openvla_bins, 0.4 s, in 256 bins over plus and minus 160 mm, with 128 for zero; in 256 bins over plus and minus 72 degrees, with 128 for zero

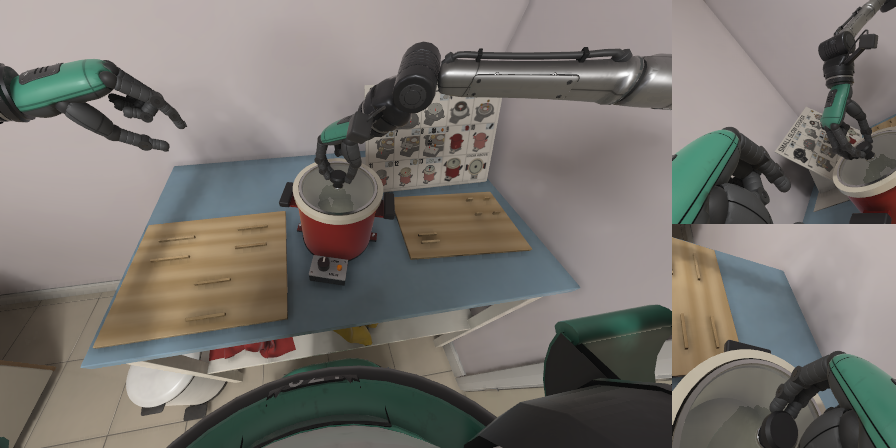R 4 -99 459, -1 61 79, -82 -46 35, 27, tips 8 26 123, 24 66 125, 7 69 125, -10 43 56, -22 42 51. L -256 -139 341, 50 27 82, -72 66 22, 17, tips 15 -25 124, 15 -69 125, 7 -44 74, -10 -40 66, -22 -39 59. Base. Head -9 48. Camera 510, 1 -62 -79

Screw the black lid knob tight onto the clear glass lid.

128 128 128 128 134 134 31 130 128 127 128 128 128 128 128 128 128 128 128 128 128 128 128 128 128 128 128 128 44 128 128 128 128 128 128 128 128 128 128 128 128 128 128 128 128 128 128 128 128
